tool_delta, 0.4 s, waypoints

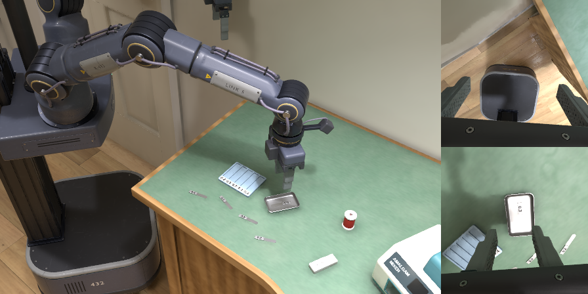R 135 837 794, 0 100 0, 24 0 -97, 44. L -12 717 1294, 0 100 0, 20 0 -98, 110. Camera 926, -1 68 73, 100 2 0

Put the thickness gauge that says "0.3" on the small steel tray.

R497499494500499500506 L500500500500500500500
